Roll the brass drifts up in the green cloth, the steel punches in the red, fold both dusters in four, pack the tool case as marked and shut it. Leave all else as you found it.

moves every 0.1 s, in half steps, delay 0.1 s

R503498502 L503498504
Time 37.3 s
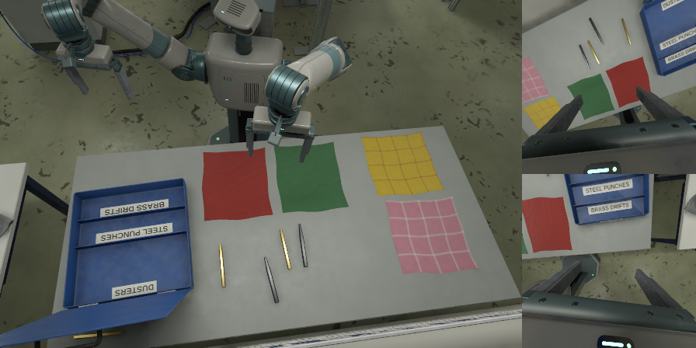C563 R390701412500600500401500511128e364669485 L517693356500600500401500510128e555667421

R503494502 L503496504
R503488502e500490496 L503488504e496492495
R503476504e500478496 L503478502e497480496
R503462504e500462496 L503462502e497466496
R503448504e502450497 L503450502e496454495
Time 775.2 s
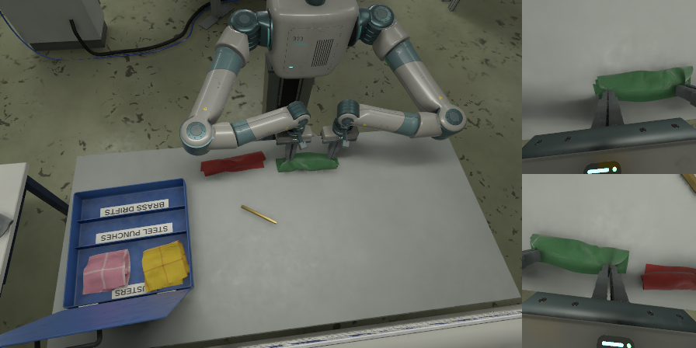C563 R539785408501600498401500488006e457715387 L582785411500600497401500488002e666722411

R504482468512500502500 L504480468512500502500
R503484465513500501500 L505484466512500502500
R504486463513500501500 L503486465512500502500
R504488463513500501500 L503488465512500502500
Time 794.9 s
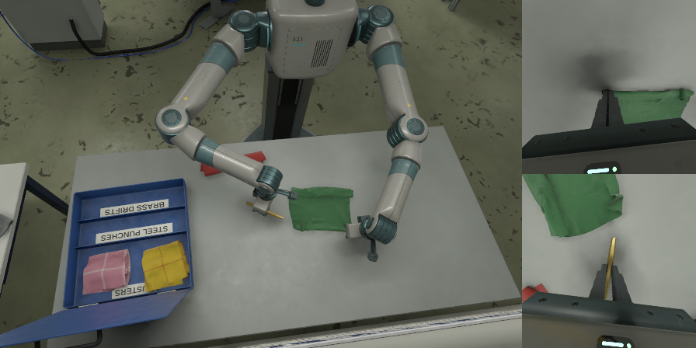C563 R518787352500600500462500407013e443710392 L594793336496596529401500488002e627717396

R601476529500476500500e574492466
R603476530500476500500e581490465
R602476532500476500500e582492468
R603476530500476500500e583494471
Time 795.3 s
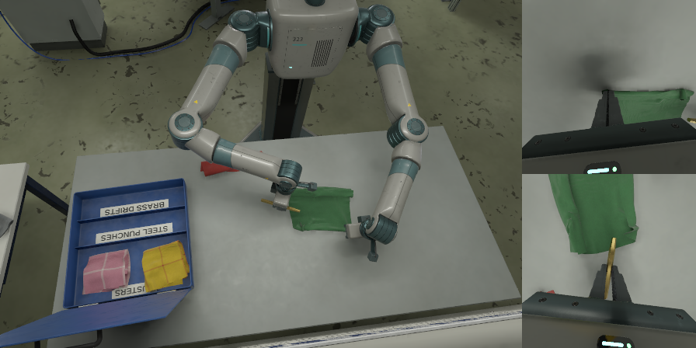C563 R533784356500600500474500403013e454708387 L594793336496596529401500488002e627717396

R602480532501476498500e584496473
R598488530501478498500e584500476
R594496529500480500500e582506480
R592504528500482500500e583510482
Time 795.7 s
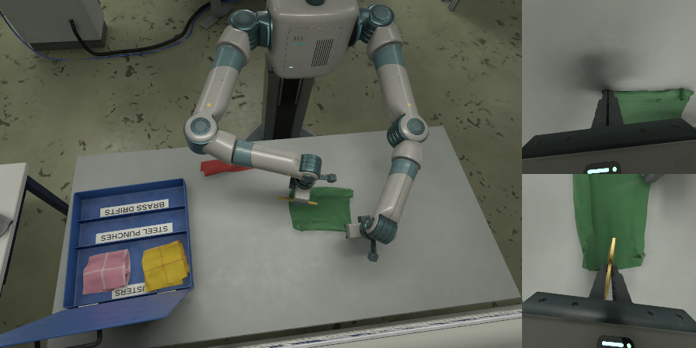C563 R548782360500600501486501401013e466707383 L594793336496596529401500488002e627717396

R590508527498484499500e579510485
R588512526498484499500
R587512528498484499500
R586512527500484500500
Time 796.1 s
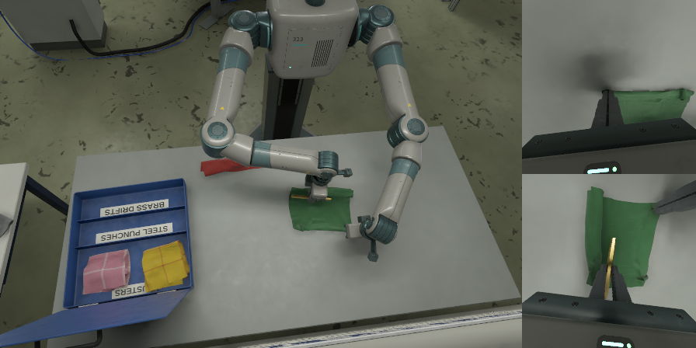C563 R561784364500600500495500400013e478709381 L594793336496596529401500488002e627717396

R584514526500486500500
R568522522500488500500
R548528517
R525528512
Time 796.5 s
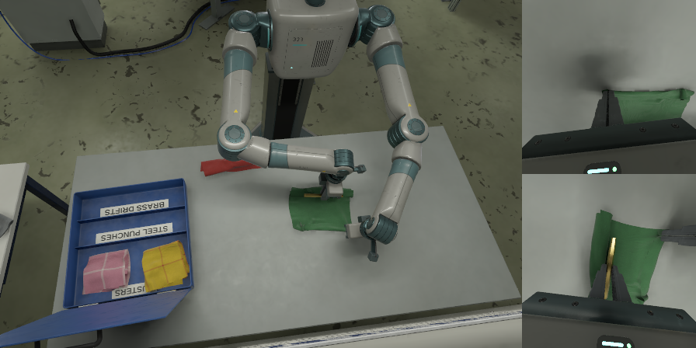C563 R572787367500600500501500400013e489711380 L595793336496596529401500488002e628717396

R511524509 L500500504
hold
hold
hold
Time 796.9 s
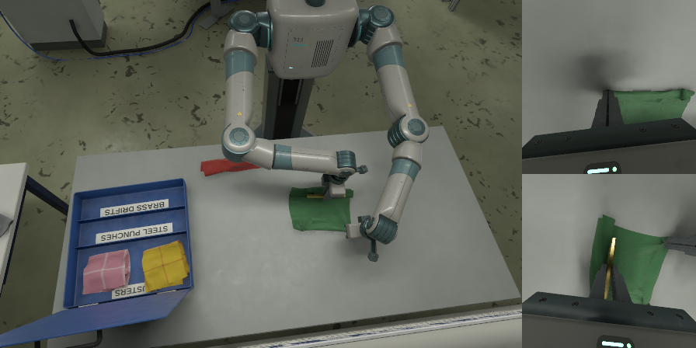C563 R574790368500600500502500400013e490714381 L595793336496596529401500488002e628718396

hold
R499498502
hold
R497498501
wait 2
R499498502
hold
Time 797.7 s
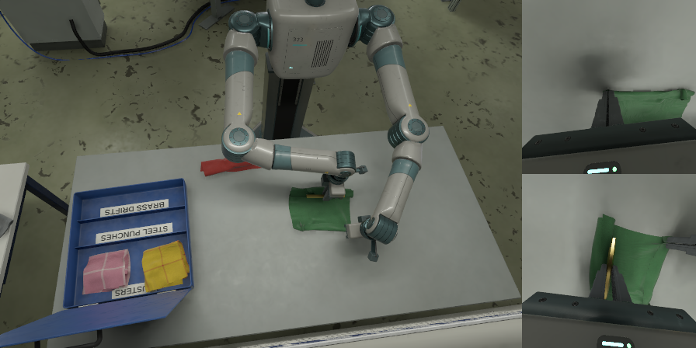C563 R574790368500600500502500400013e490714381 L595793336496596529401500488002e628718396

hold
R499498502
R499500502
R499502502
R499506502
R499508502
R499508502
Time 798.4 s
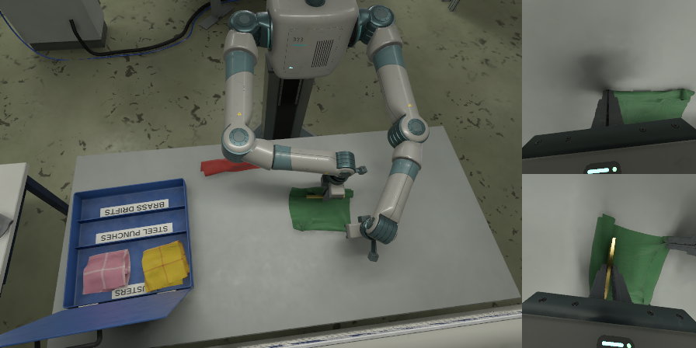C563 R574791368500600500502500400013e490714381 L595793336496596529401500488002e628718396

R499508502
R499498502
hold
hold
hold
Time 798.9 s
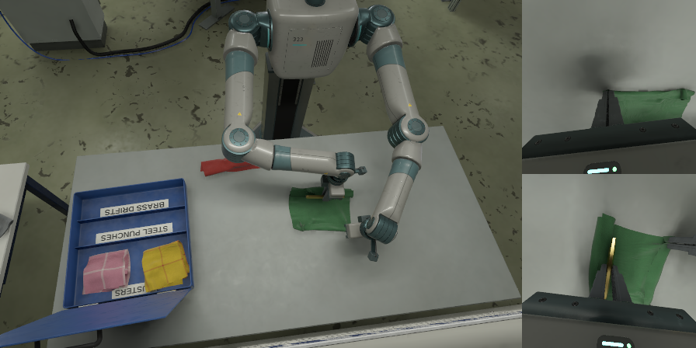C563 R574792368500600500502500400013e490715381 L595793336496596529401500488002e628718396

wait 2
R497490505
R498486508499498502500
R497484517
R498488524
R497492530
